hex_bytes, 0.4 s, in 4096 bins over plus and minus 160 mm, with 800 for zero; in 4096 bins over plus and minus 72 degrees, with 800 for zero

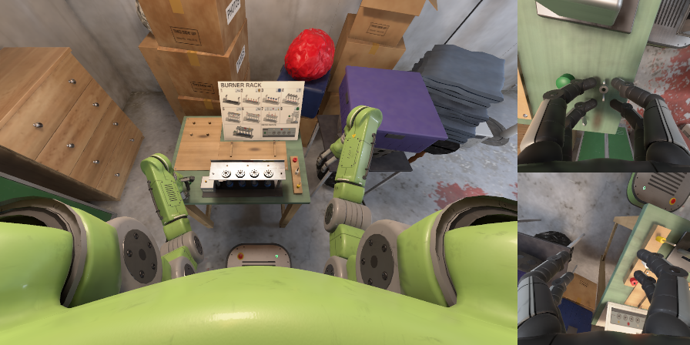R 325 648 392, 0 100 0, -94 0 -35, 98, tips 18 -57 147, 18 56 147, -18 56 147, -18 -57 147. L -358 776 302, 0 100 0, 14 0 -99, 20, tips 19 18 146, 18 -18 146, -18 -18 146, -18 18 146. Base. Head 0 62. Camera 790, 0 88 47, 100 0 0

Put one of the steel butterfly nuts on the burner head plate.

80080080080080080038E800800800800800800800800800800800800800804807800800800F7A8007707F28008587F8800800800800800800800800800800800
